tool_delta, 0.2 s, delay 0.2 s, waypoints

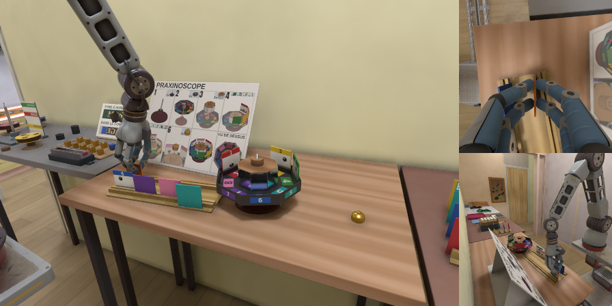R -300 316 734, -24 96 13, 48 0 88, 0, tips 19 -9 147, 18 7 148, -18 7 147, -18 -9 147. Base. Camera 380, -2 37 93, 100 5 0

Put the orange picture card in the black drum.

R500500500499499501499t500508496i500487493m500489495r500511495 B500501500
